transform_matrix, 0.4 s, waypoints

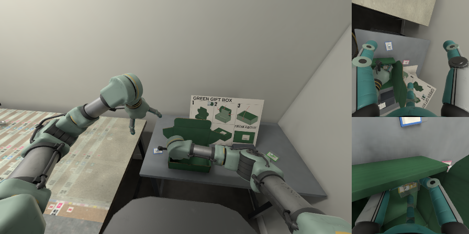R 537 37 25, 47 -1 -88, 76 -51 41, 37, tips 0 -8 147, 7 4 147, -54 31 146. L 541 211 284, 46 9 -88, 65 65 40, 142, tips 0 82 147, 71 -41 147, -71 -41 147. Base. Head 6 41. Camera 111 10 681, 74 7 -66, 10 -99 0
right matrix: 0.454 0.757 0.470 0.537 0.859 -0.512 -0.007 0.037 0.236 0.407 -0.883 0.025; gripper: 0.037; thumb: 0.000 -0.008 0.147; index: 0.007 0.004 0.147; middle: -0.054 0.031 0.146
left matrix: -0.610 0.647 0.458 0.541 0.756 0.648 0.093 0.211 -0.236 0.403 -0.884 0.284; gripper: 0.142; thumb: 0.000 0.082 0.147; index: 0.071 -0.041 0.147; middle: -0.071 -0.041 0.147
base: 0.000 0.000 0.000
head: 0.100 0.720

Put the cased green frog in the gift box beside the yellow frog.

right matrix: 0.301 0.838 0.454 0.512 0.947 -0.319 -0.039 -0.015 0.113 0.442 -0.890 0.085; gripper: 0.036; thumb: 0.000 -0.009 0.146; index: 0.006 0.004 0.147; middle: -0.053 0.031 0.146
left matrix: -0.610 0.648 0.457 0.541 0.757 0.647 0.093 0.211 -0.235 0.402 -0.885 0.284
